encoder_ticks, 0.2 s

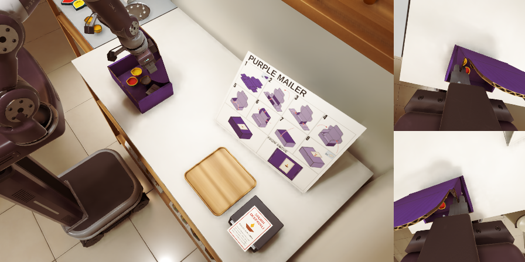R joints -13 23 32 103 -11 8 32, 456 -107 189, 25 3 -97, -14 -99 -7, 2. L joints -14 22 34 101 -9 8 32, 458 93 190, 26 -5 -96, 14 -99 8, 3. Torso joints 812. Base. Camera 167 -734 917, 30 39 -87, 78 -62 -1
1905,2309,2415,3215,1920,2134,2416,2,1886,2299,2435,3196,1948,2136,2408,3,812,0,0,2048

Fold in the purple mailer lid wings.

1902,2270,2473,3293,2107,1944,2236,0,1888,2247,2517,3249,2053,1968,2308,0,810,0,0,2048
